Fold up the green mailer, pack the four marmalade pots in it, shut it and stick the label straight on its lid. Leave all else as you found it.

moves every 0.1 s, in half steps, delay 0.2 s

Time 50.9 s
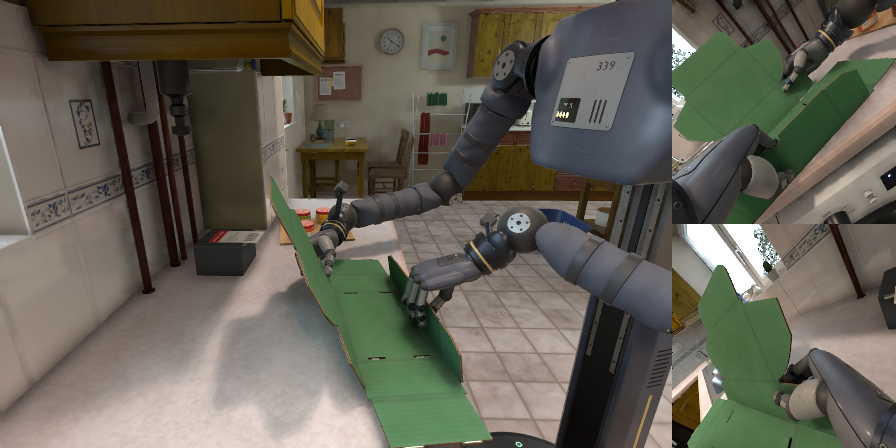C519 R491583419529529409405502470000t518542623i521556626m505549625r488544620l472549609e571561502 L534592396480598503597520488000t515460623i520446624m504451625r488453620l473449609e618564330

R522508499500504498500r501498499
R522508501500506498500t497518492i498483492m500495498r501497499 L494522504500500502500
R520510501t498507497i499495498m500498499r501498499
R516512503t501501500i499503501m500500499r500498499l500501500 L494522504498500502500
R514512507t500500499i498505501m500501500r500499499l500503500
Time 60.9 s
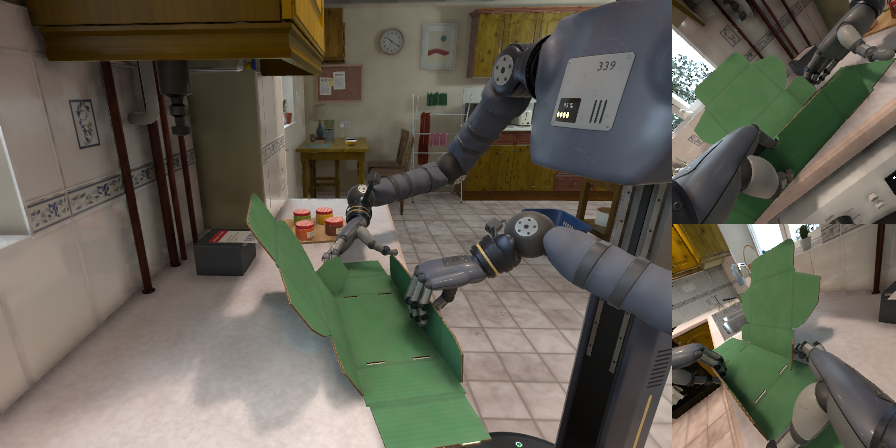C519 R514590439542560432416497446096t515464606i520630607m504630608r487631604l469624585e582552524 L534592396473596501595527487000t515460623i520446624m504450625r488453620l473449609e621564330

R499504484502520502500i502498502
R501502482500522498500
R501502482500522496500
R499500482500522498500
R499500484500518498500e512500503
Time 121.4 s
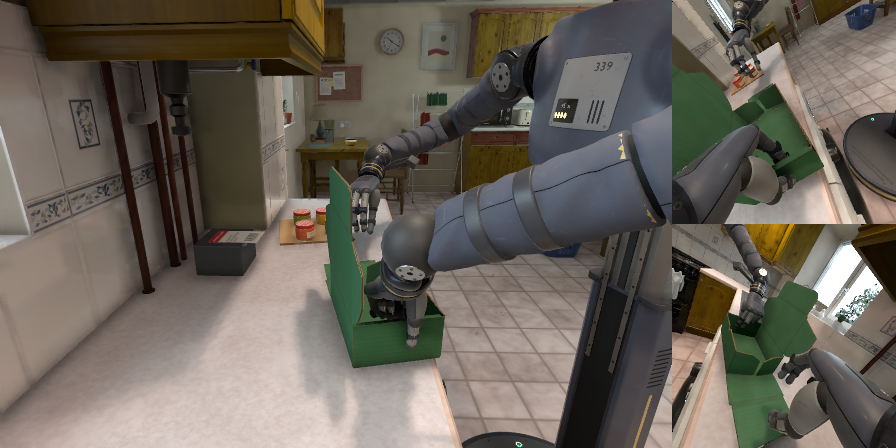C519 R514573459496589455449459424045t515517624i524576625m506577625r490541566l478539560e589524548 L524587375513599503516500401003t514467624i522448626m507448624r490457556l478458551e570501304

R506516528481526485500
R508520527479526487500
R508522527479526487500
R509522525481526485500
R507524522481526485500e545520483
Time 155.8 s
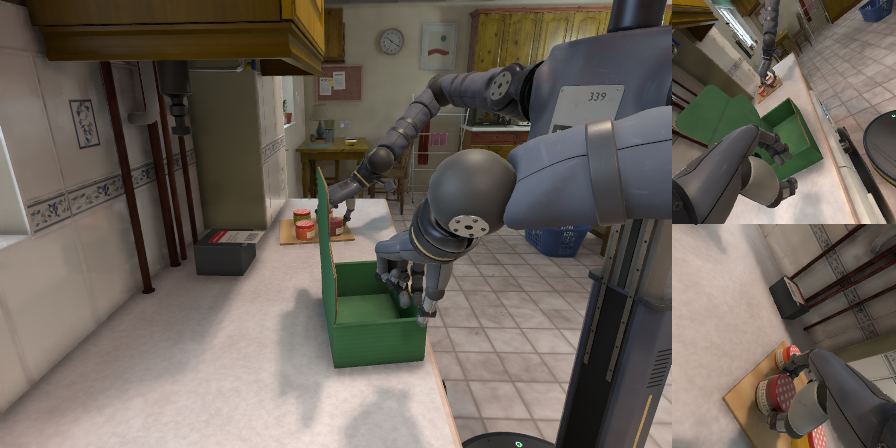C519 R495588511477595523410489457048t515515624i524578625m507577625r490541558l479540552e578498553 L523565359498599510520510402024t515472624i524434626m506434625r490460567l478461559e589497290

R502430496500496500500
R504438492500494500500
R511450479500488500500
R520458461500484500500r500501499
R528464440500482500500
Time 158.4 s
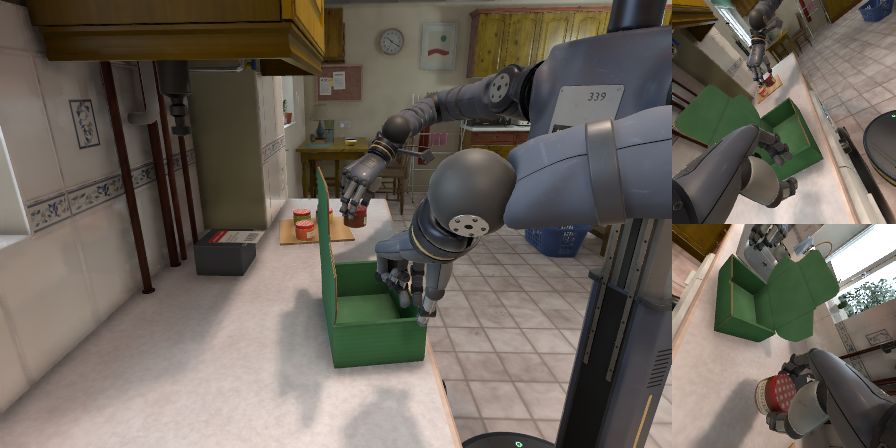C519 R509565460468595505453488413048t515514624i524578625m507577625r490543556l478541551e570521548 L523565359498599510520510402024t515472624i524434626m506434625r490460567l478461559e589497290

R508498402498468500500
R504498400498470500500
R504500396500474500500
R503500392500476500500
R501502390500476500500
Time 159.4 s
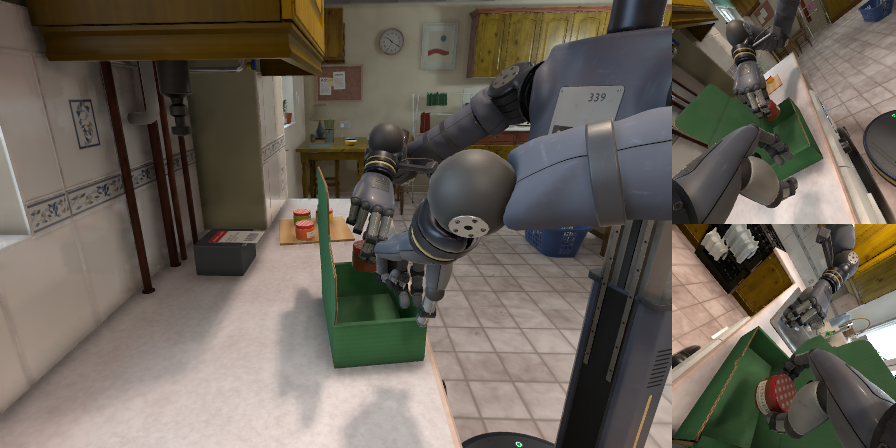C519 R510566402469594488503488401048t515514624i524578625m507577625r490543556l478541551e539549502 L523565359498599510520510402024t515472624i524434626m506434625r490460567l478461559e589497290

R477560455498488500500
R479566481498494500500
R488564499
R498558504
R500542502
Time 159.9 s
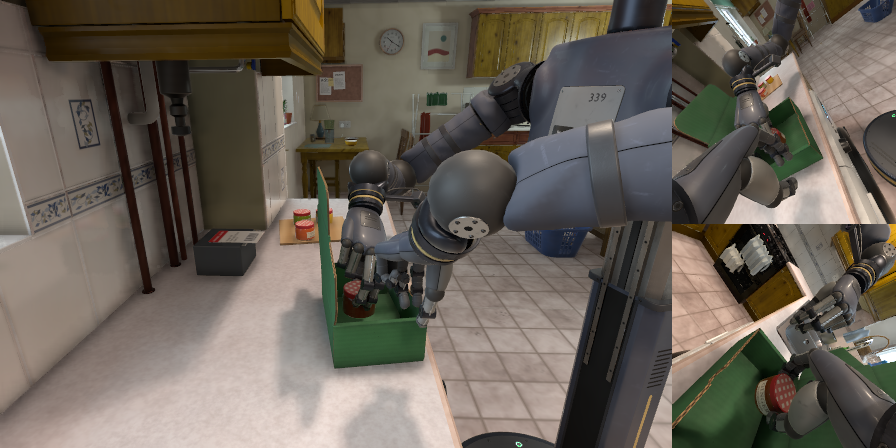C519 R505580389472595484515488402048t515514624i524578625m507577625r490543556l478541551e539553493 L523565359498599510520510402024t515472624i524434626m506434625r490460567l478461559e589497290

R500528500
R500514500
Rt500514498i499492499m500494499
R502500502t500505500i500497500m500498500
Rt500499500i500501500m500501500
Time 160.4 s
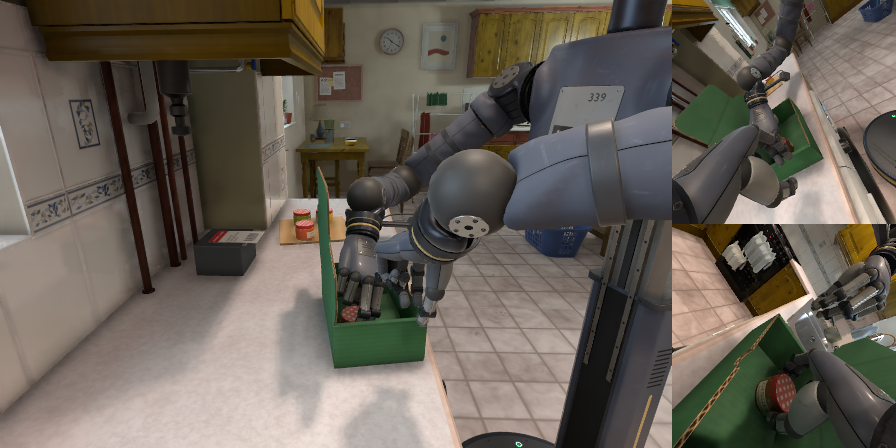C519 R505589389471594484515488402048t515514624i524578625m507577625r490543556l478541551e541556493 L523565359498599510520510402024t515472624i524434626m506434625r490460567l478461559e589497290

Rt501498500i500502500m500502500
Rt501497500i500504500m500503500
Rt501496500i500504500m500504500
Rt500497500m500504500r500500501
Rt500499500r500498503l500499504
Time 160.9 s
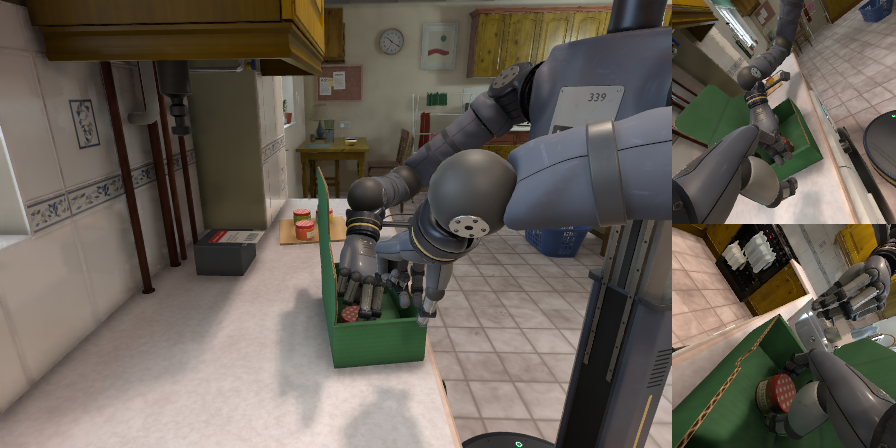C519 R505589389471595484515488402056t516511625i524582626m507580626r490543556l478541551e541556493 L523565359498599510520510402024t515472624i524434626m506434625r490460567l478461559e589497290

Rr500498506l500499503
Ri499500500r500500504l501498506
Rr500500502l501499504
Rr500500502l500500503
Rl500500502
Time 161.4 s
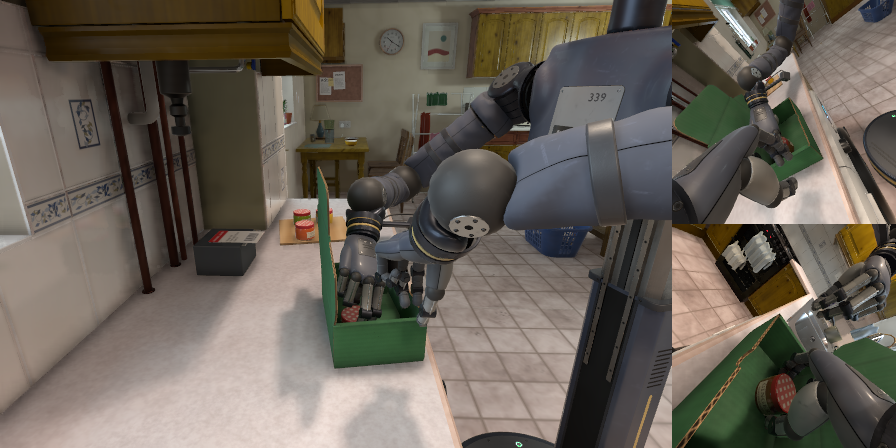C519 R505589389471594484515488402059t516510624i524583625m507583625r490541561l479539557e541556493 L523565359498599510520510402024t515472624i524434626m506434625r490460567l478461559e589497290

R502494500r500500502
R516460501r500500502
R532424508t499496500i500504500m500505500r500500502l501500501
R542416527500506500500i500505500
R545426549500514500500r500499501
R532450568500518500500t500498500r500499501
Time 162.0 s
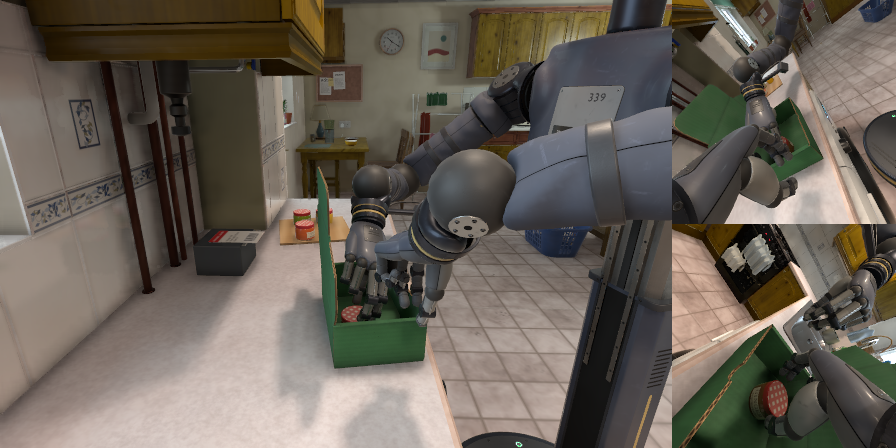C519 R509578390471594484514488402063t515508625i523585626m507586626r490541565l479539559e540553496 L523565359498599510520510402024t515472624i524434626m506434625r490460567l478461559e589497290

R515470581500520500500
R503482590502524498500
R496488596502526498500
R490492602500524500500
R484494603500524500500
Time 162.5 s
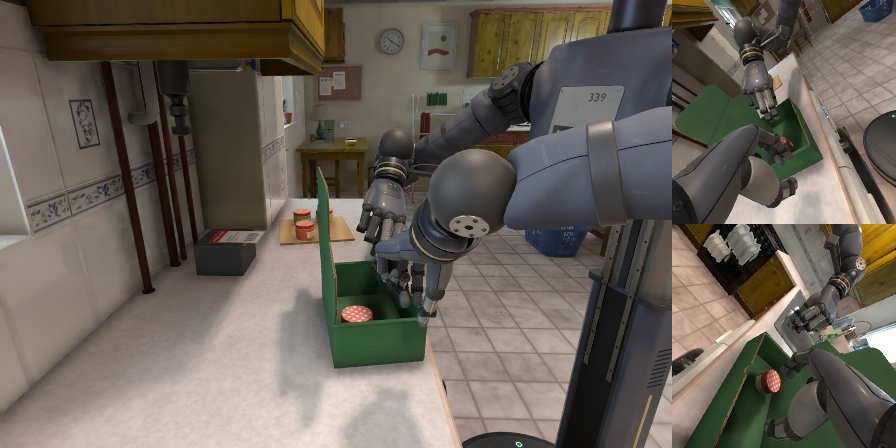C519 R515568412469594490495488401068t515505625i524588625m507588625r490540566l479539560e547548516 L523565359498599510520510402024t515472624i524434626m506434625r490460567l478461559e589497290

R480496601502524500500
R478496599502526500500
R474498595500526500500
R468498590500528500500
R461498588500528500500
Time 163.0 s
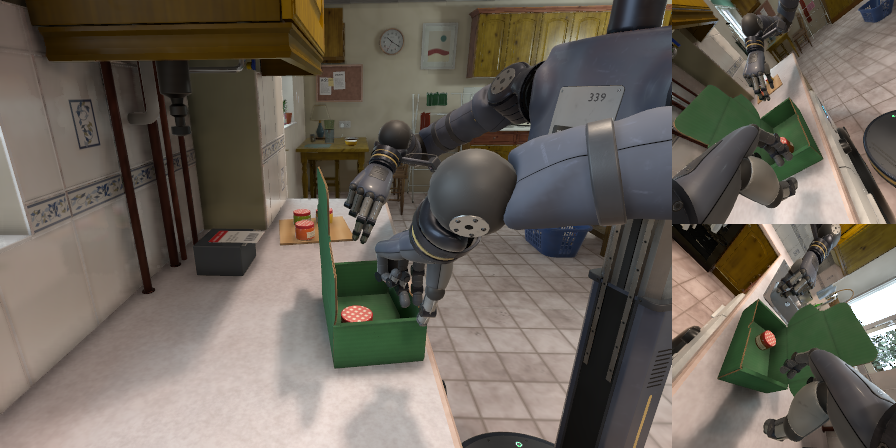C519 R510566440467594498472488405068t515505625i524588625m507588625r490540566l479539560e561535539 L523565359498599510520510402024t515472624i524434626m506434625r490460567l478461559e589497290

R453500587500528500500
R447500587502528500500
R445500587502528500500
R443500587500530500500
R443500585500530500500
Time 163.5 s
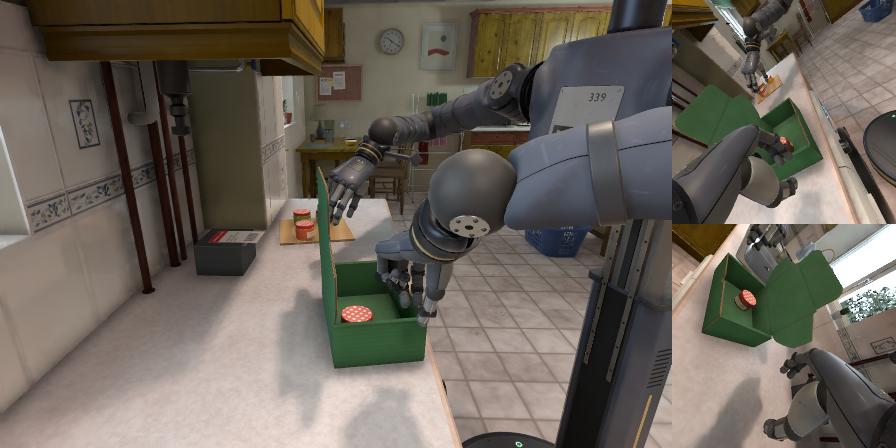C519 R497566464468594507448488416068t515505625i524588625m507588625r490540566l479539560e570519548 L523565359498599510520510402024t515472624i524434626m506434625r490460567l478461559e589497290

R445498583500528500500
R449502581500528500500
R455510581502528500500
R459520580502526500500
R461538576500526500500
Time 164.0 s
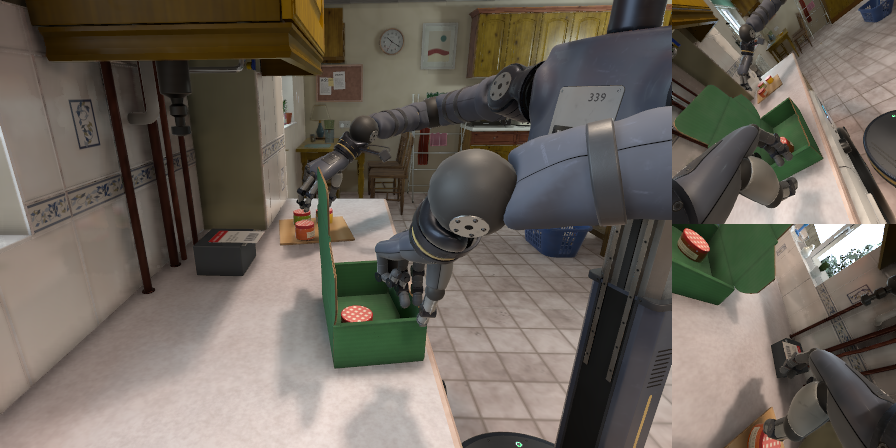C519 R483566488471595515427488433068t515505625i523588625m507588625r490540566l479539560e572513551 L523565359498599510520510402024t515472624i524434626m506434625r490460567l478461559e589497290

R468554568500524500500
R481540543502514500500
hold
R500500500
hold
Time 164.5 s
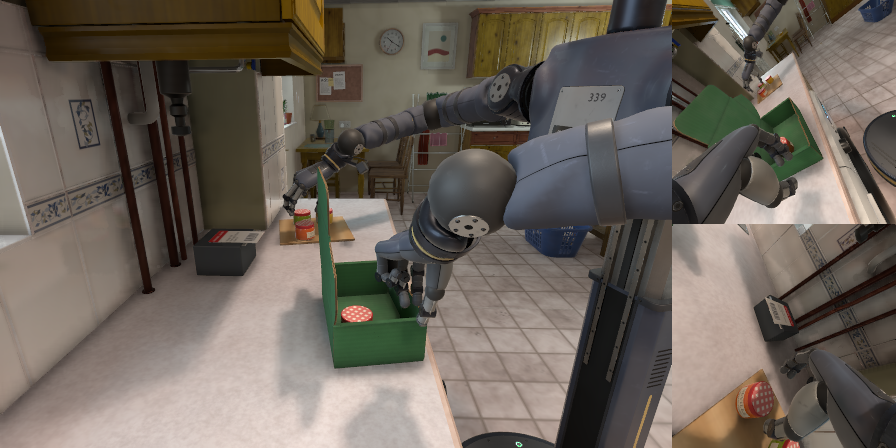C519 R475576504475595520415489448068t515505625i523588625m507588625r490540566l479539560e573515550 L522565359498599510520510402024t515472624i524434626m506434625r490460567l478461559e589497290

R500502498
R500516498
R500532500
R502540500
R502538500
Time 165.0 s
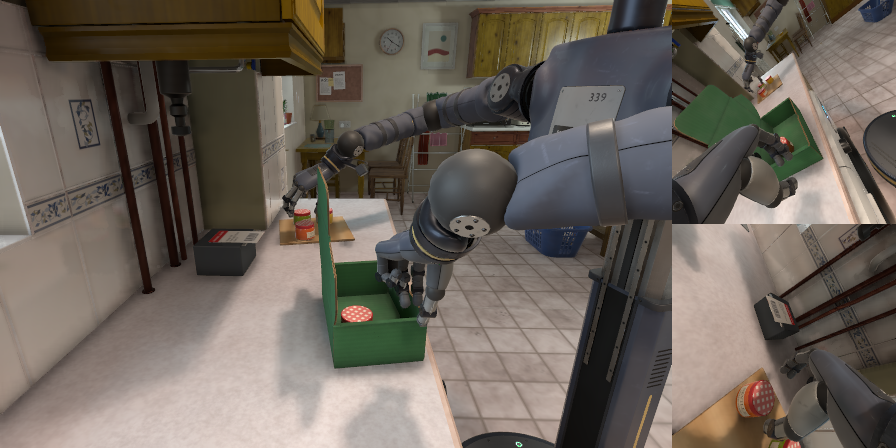C519 R475578504475595521415489448068t515505625i523588625m507588625r490540566l479539560e572518550 L523565359498599510520510402024t515472624i524434626m506434625r490460567l478461559e589497290

R500534500
R500530498
R500518500
hold
R500500500
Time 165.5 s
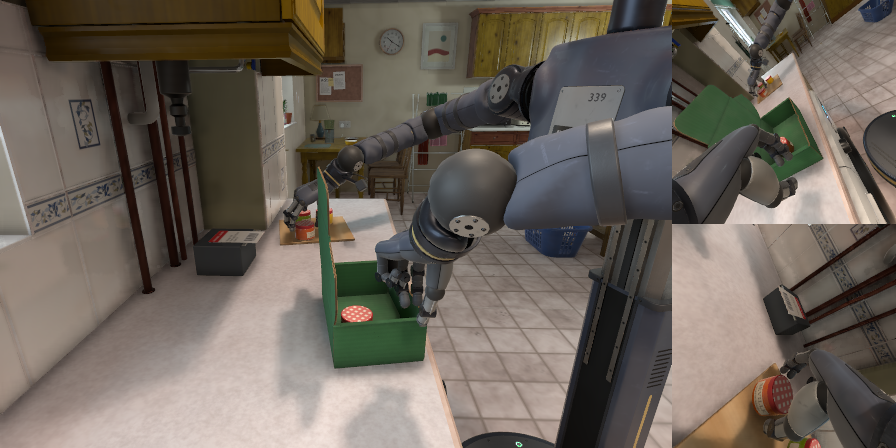C519 R475588504475595521415489448068t515505625i523588625m507588625r490540566l479539560e572523548 L523565359498599510520510402024t515472624i524434626m506434625r490460567l478461559e589497290

Rt500504500i500496500m499496500
Rm499495500
Rt500504500i500495500m500495500
Rt500504500i500495500m500495500
Rt500504500i500495500m500495500
Rt500504500i500495500m500495500
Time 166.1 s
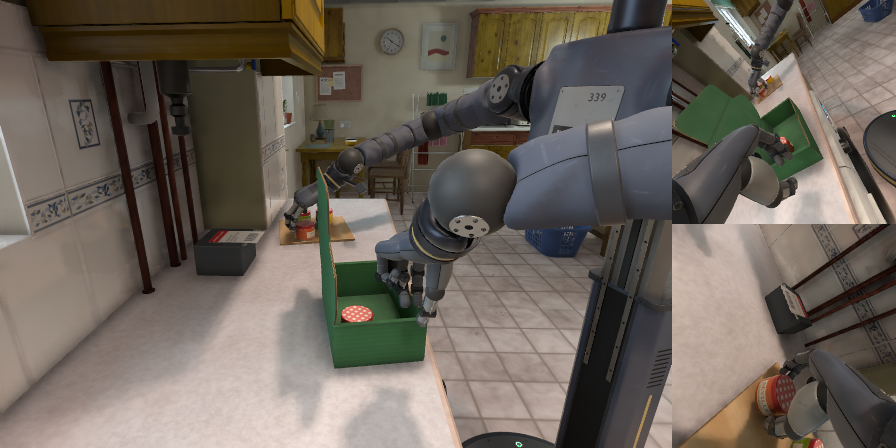C519 R475588504475595521415489448060t515509625i523583625m506583626r490540566l479539560e572523548 L523565359498599510520510402024t515472624i524434626m506434625r490460567l478461559e589497290

Rt500504500i500495500m500495500
Rt500504500i500495500m500495500
Rt500501500i500499500m500499500
Rt500508499i500498499m500497499r500500499l500500499
Rt501515498i499495499m500495498r500500497l500500497
Rt501518498i499492499m500492498
Rm500492498r500500497
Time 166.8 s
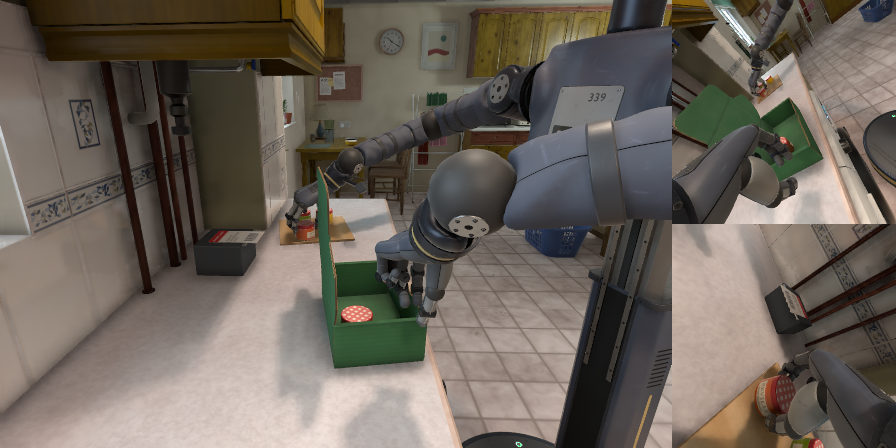C519 R475588504475595521415489448050t515513624i524578625m506577626r490540565l479539559e572523548 L523565359498599510520510402024t515472624i524434626m506434625r490460567l478461559e589497290

Rt501518498i499489499m500490498r500500497l501501498
Rl501501498
Rr500500497l501501498
Rt501519497r500501497l500500498
hold
Rr500501498l500500498
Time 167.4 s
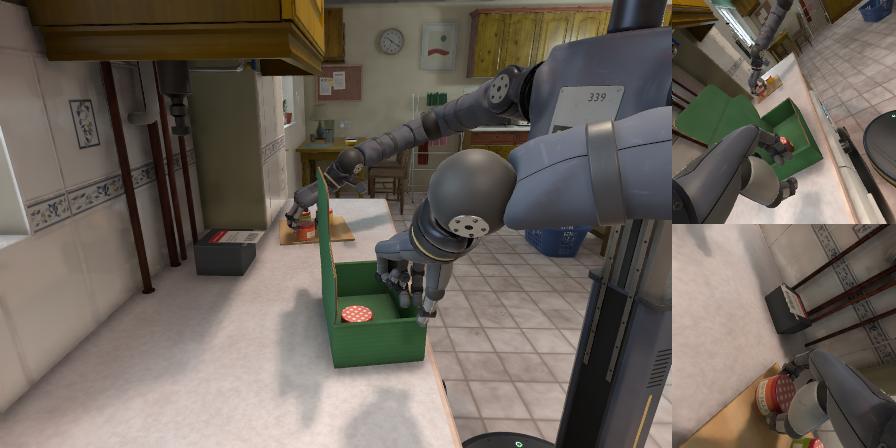C519 R475588504475595521415489448048t515514625i523577625m506576625r490541559l479540554e572523548 L523565359498599510520510402024t515472624i524434626m506434625r490460567l478461559e589497290

R500494500
R500466500
R500436500r500501499l500501499
R502430498500498502500
R504440492500494500500
R511450477500488500500r499501499l500501499
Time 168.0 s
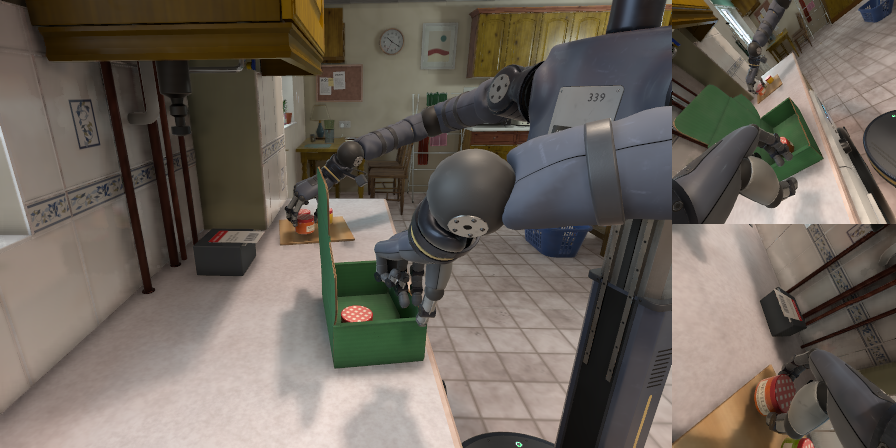C519 R475579504474594521416489448048t515514625i523577626m506576625r490542557l478541552e573516550 L522565359498599510520510402024t515472624i524434626m506434625r490460567l478461559e589497290

R519456459500484500500
R530464442500482500500
R534470434500484500500
R523484455498490500500
R507494484
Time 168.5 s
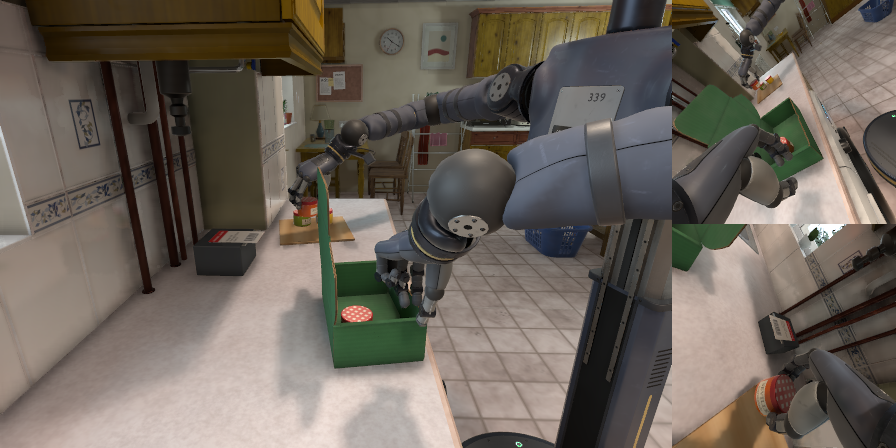C519 R480567494472594518423489437048t515514625i523577626m506576625r490543556l478542551e573512551 L523565359498599510520510402024t515472624i524434626m506434625r490460567l478461559e589497290

hold
hold
R500500500
hold
R517498481500492500500
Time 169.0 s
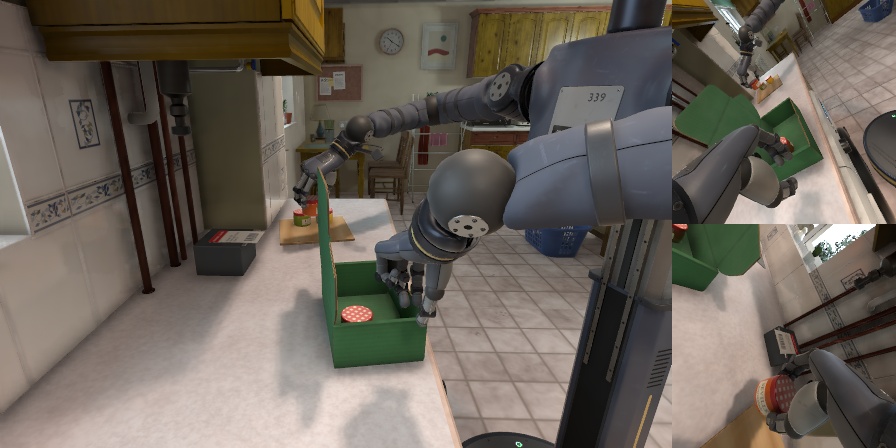C519 R482566490471595516425488435048t515514625i523577626m506576625r490543556l478542551e572512551 L523565359498599510520510402024t515472624i524434626m506434625r490460567l478461559e589497290

R543496449500480500500
R559496425500472500500
R563496418500470500500
R559498415500468500500
R553498415500468500500
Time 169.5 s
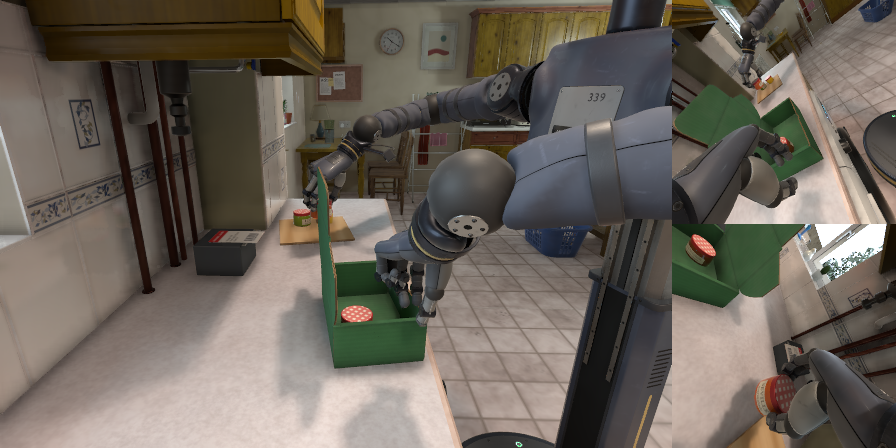C519 R491565478469594511436488424048t515514625i524577626m506576625r490543556l478542551e572513551 L523565359498599510520510402024t515472624i524434626m506434625r490460567l478461559e589497290

R549498413500470500500
R545498413500470500500
R541498412500468498500
R537498412500468498500
R534500410498470500500
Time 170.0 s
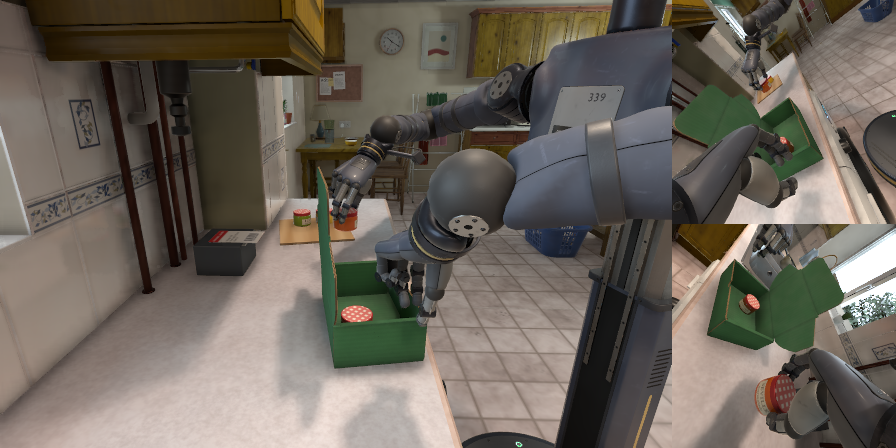C519 R505565454467594502461489409048t515514625i523577626m506576625r490543556l478542551e565528544 L523565359498599510520510402024t515472624i524434626m506434625r490460567l478461559e589497290

R528500407498474500500
R522500403500476500500
R518500399500478500500
R516500395500478500500
R514502395500478500500
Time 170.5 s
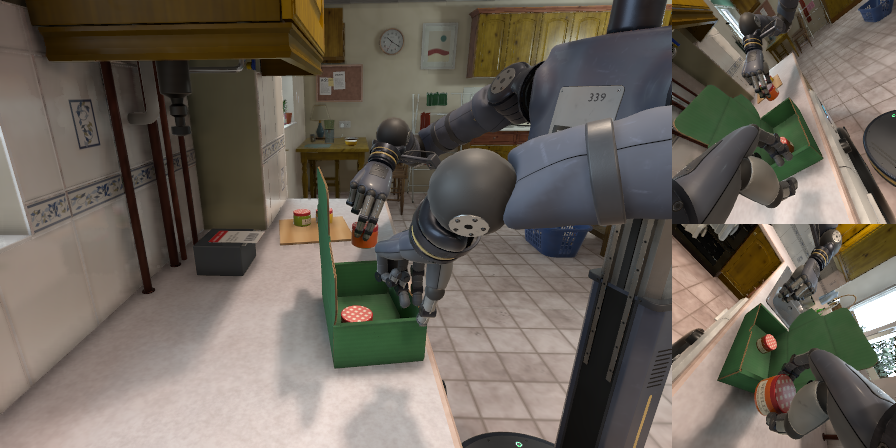C519 R512565428468594494486489402048t515514625i523577626m506576625r490543556l478542551e551544525 L523565359498599510520510402024t515472624i524434626m506434625r490460567l478461559e589497290

R512504399498478500500
R512506407498480500500
R513518417498480500500
R512538427500480500500
R513554449500486500500
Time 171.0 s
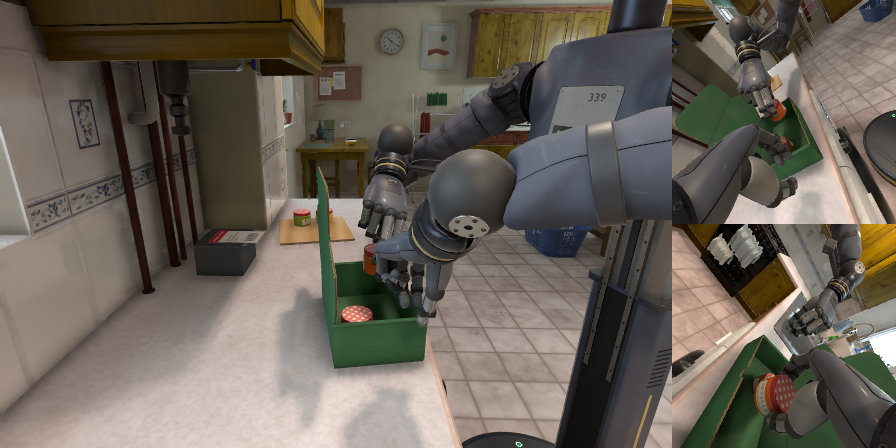C519 R516567400470595487506489401048t515514625i524577626m506576625r490543556l478542551e540552501 L523565359498599510520510402024t515472624i524434626m506434625r490460567l478461559e589497290

R511564477498492500500
R508564496
R504558504
R502546502
R500534500
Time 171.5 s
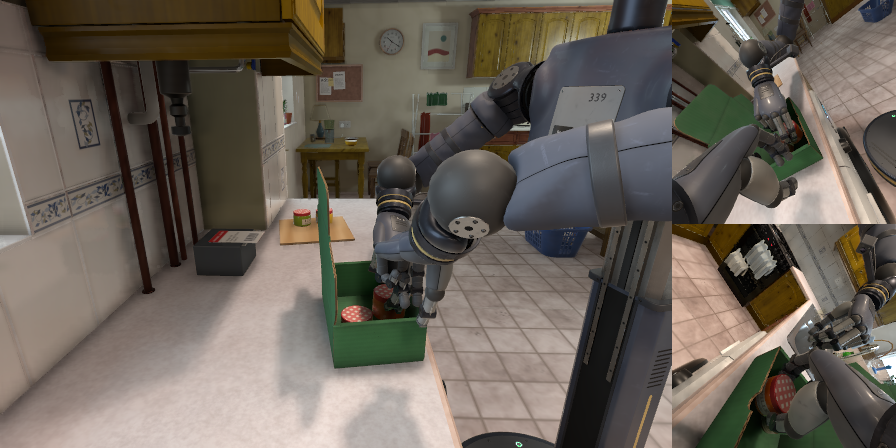C519 R519583391472595484515488402048t515514625i524577626m506576625r490543556l478542551e544558497 L523565359498599510520510402024t515472624i524434626m506434625r490460567l478461559e589497290

R500520500
hold
Rt501509499i500495499m500496499
Rt501500500i500499500m500499500
Rt500498500i500502500m500501500
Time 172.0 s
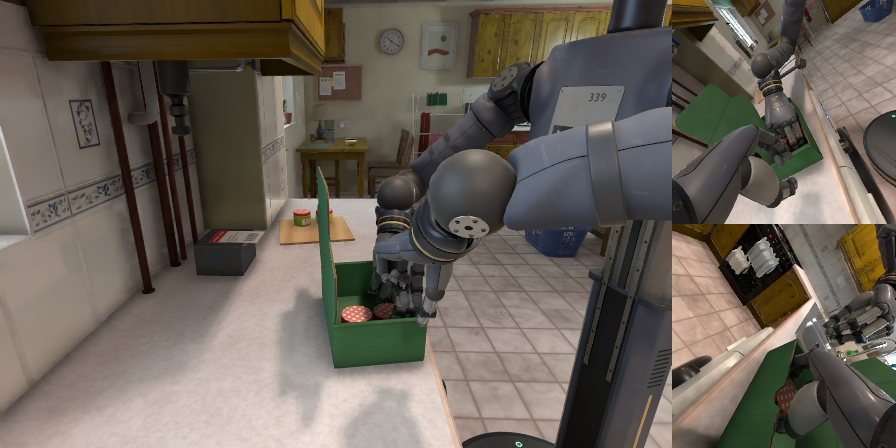C519 R519589391471594484515488402048t515514625i524577626m506576626r490543556l478542551e546559497 L523565359498599510520510402024t515472624i524434626m506434625r490460567l478461559e589497290

Rt500498500i500503500m500503500
R500500500t500497500i500504500m500504500
Rt500496500i500504500m500507500r500499502l500499501
Rt500499500m500505500r501497503l501498505
Rr500498506l500499503
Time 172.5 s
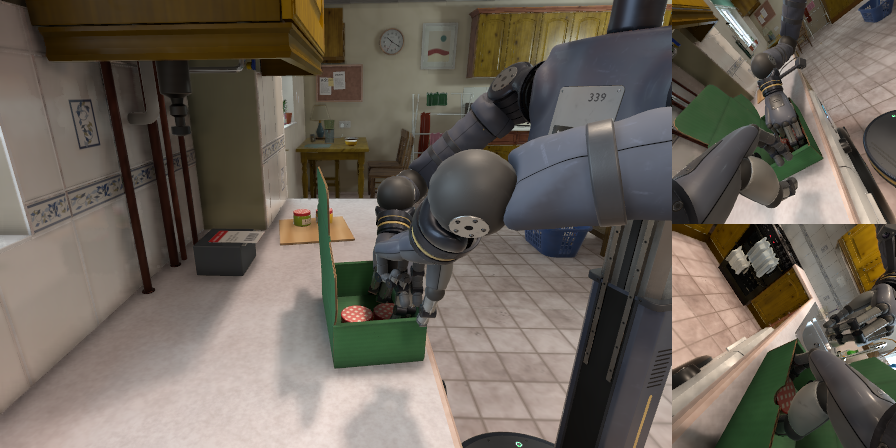C519 R519589391471595484515488402056t515510625i524581626m506580626r490543556l478542551e546559497 L523565359498599510520510402024t515472624i524434626m506434625r490460567l478461559e589497290

Rr500499504l501498505
Rt500501500r500500503l501499504
Rt500501500r500500502
Rr500500502
Rr500500502l500500502
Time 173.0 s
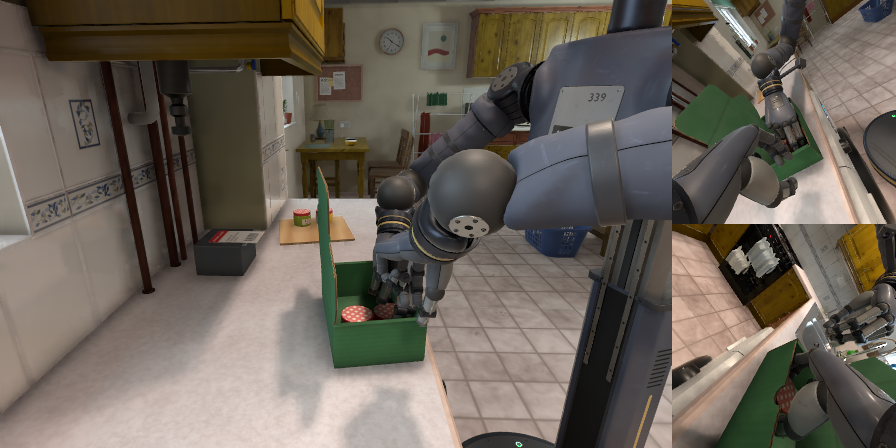C519 R519589391471595484515488402059t515510625i524583626m506584626r490540563l479539558e546559497 L523565359498599510520510402024t515472624i524434626m506434625r490460567l478461559e589497290

R498478500t500495500i500505500m500505500r500500502
R494436500r500500502
R487412515500504500500t500496500
R481416543500512500500
R480436567500516500500
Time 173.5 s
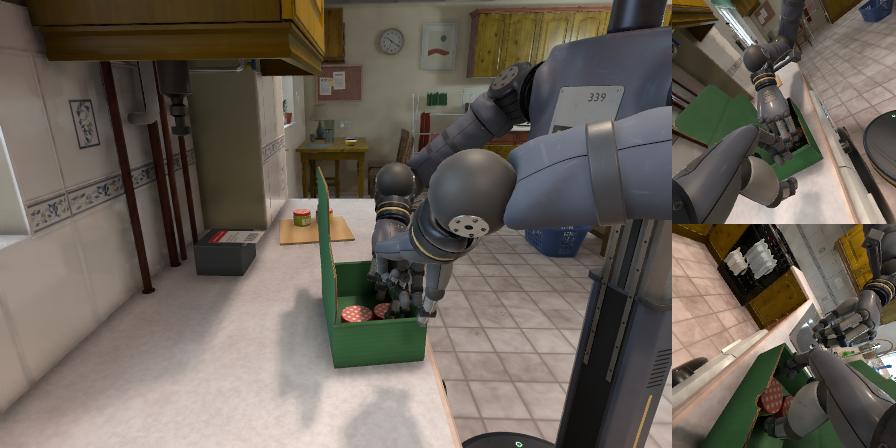C519 R517578392471594484514488402068t515506625i524588626m506588626r490540565l478539560e542555497 L523565359498599510520510402024t515472624i524434626m506434625r490460567l478461559e589497290

R483462583500514500500
R488482593502512500500
R490490600502512500500
R492490604500512500500
R492492606500510500500
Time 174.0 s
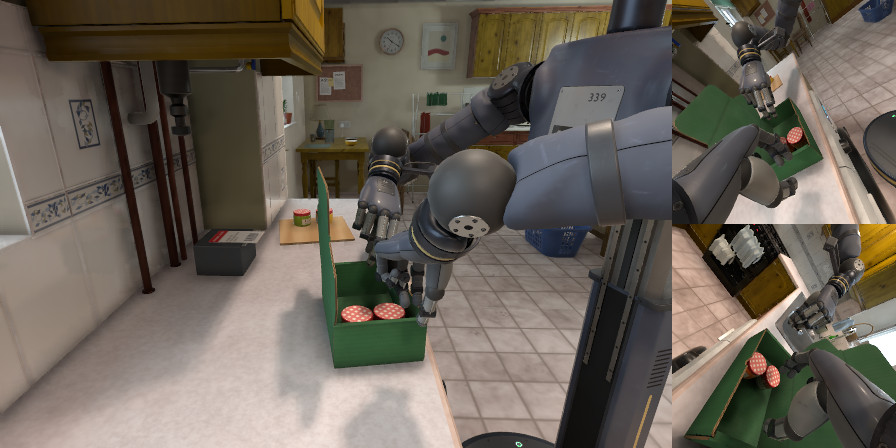C519 R513567415469594489501488401068t515505625i524588626m506589626r490540566l478539560e546547517 L523565359498599510520510402024t515472624i524434626m506434625r490460567l478461559e589497290

R490496606500512500500
R484498603500514500500
R480498601500514498500
R474500597502514498500
R470500596502516500500
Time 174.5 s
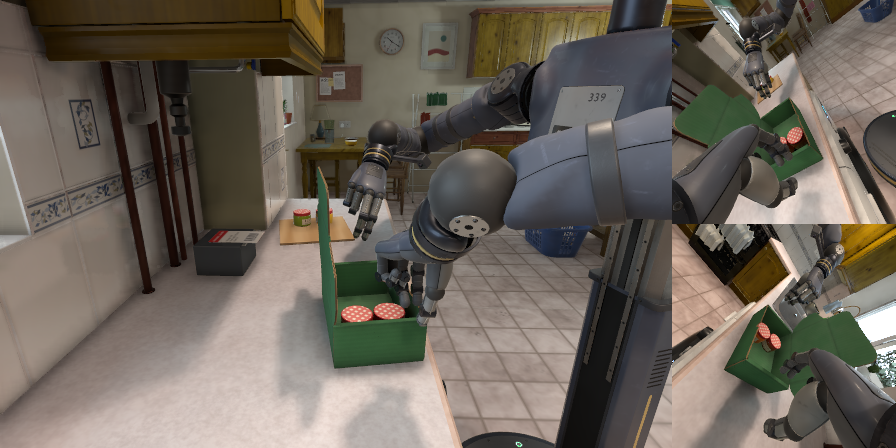C519 R509566444468594492489488401068t515505625i524588626m506589626r490540566l478539560e562530541 L523565359498599510520510402024t515472624i524434626m506434625r490460567l478461559e589497290

R468500596500516500500
R464500598500516500500
R462500598500516500500
R460500596500518500500
R456498596502518500500
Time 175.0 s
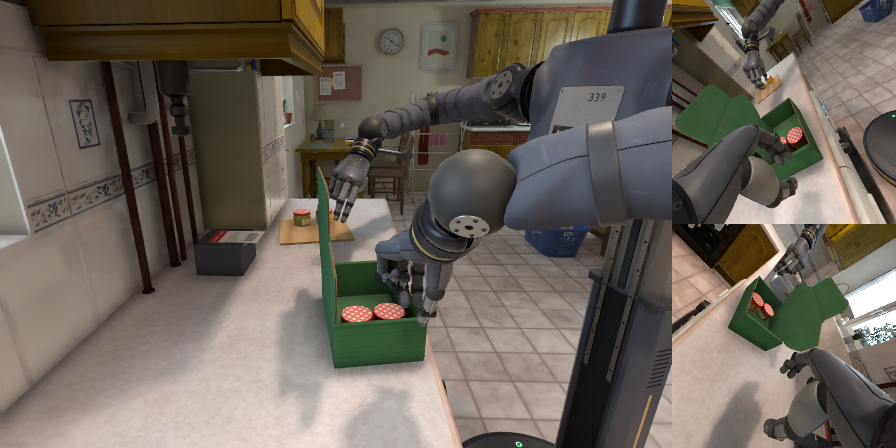C519 R500566471467594497474488404068t515505625i524588626m506589626r490540566l478539560e573508552 L523565359498599510520510402024t515472624i524434626m506434625r490460567l478461559e589497290

R456500596502516500500
R456500594500516500500
R454500593500516500500
R454500591500516500500
R457500590500516500500
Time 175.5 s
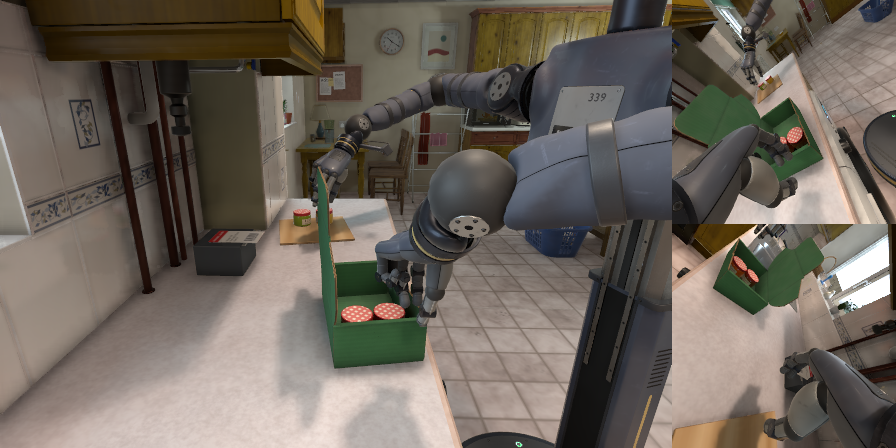C519 R488566497467594502459488409068t515505625i524588626m506589626r490540566l478539560e577497553 L523565359498599510520510402024t515472624i524434626m506434625r490460567l478461559e589497290

R459500588502516500500
R461504584502516500500
R463512582500516500500
R463530582500516500500
R463552578502514500500
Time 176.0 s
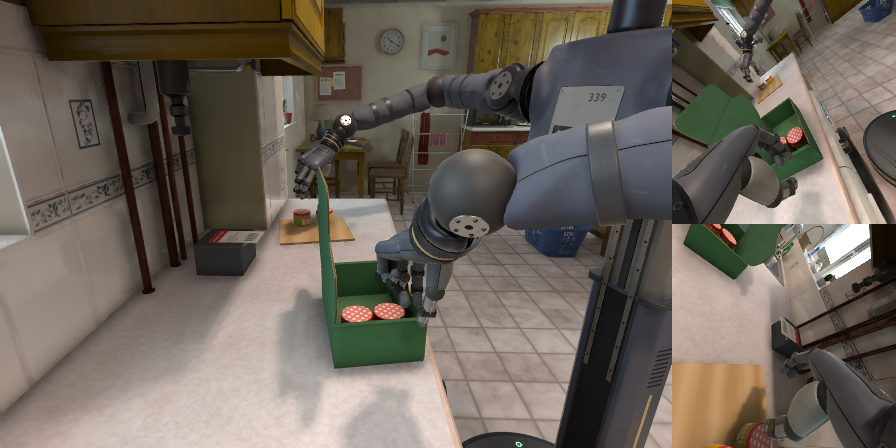C519 R476567521468595507446488416068t515505625i524588626m506589626r490540566l478539560e576500553 L523565359498599510520510402024t515472624i524434626m506434625r490460567l478461559e589497290

R472550558502510500500
R488526527500506500500
hold
hold
hold
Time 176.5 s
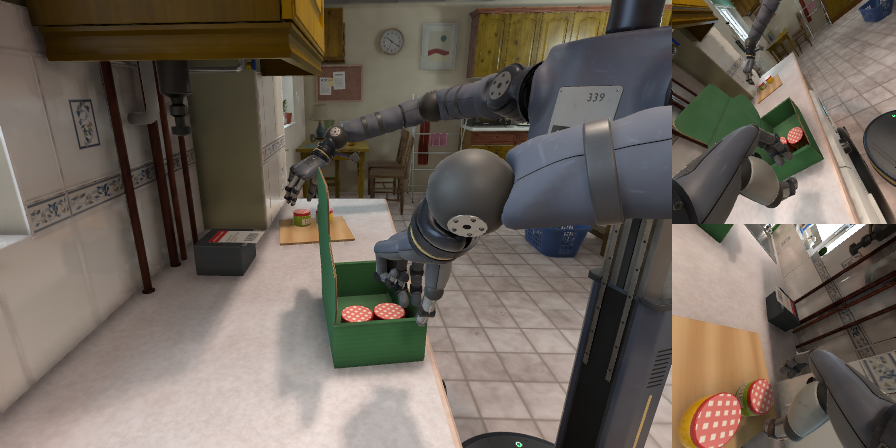C519 R470576534469595509440488421068t515505625i524588626m506589626r490540566l478539560e573509552 L522565359498599510520510402024t515472624i524434626m506434625r490460567l478461559e589497290

hold
R500520498
R502536494
R502540494
R500534498
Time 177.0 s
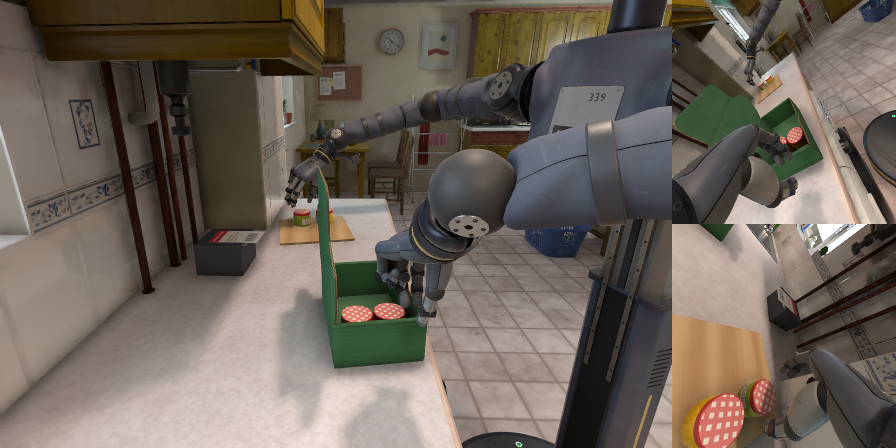C519 R471580533469595510440488421068t515505625i524588626m506589626r490540566l478539560e573511551 L523565359498599510520510402024t515472624i524434626m506434625r490460567l478461559e589497290

R500534500
R500532500
R500520500
hold
hold
